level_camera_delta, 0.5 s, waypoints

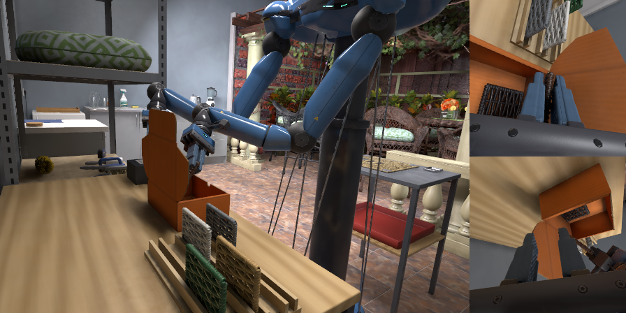R -269 166 998, 14 75 -64, 98 0 21, 30. L -102 191 768, -1 58 -82, -65 -63 -43, 14. Base. Camera 346, 1 20 98, 100 -5 0

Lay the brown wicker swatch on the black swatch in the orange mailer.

R500500500 L488570503500500500493 B500500500
